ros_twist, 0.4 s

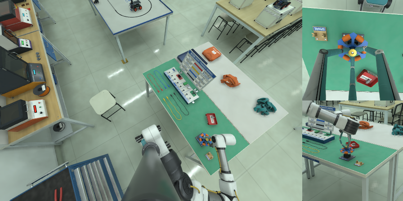R 493 -209 108, 0 0 -100, 40 92 0, 21, tips 0 -17 198, 15 7 198, -15 8 198. Base. Camera 3 40 1184, 16 33 -93, 89 -46 0

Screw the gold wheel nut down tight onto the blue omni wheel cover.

twist: {linear: {x: 0.000, y: 0.001, z: -0.001}, angular: {x: 0.00, y: 0.01, z: -2.04}}
gripper: {position: 0.006}
thumb: {thumb_x: 0.000, thumb_y: 0.000, thumb_z: 0.000}
index: {index_x: 0.000, index_y: 0.000, index_z: 0.000}
middle: {middle_x: 0.000, middle_y: 0.000, middle_z: 0.000}
cmd_vel: {linear: {x: 0.000, y: 0.000}, angular: {z: 0.000}}
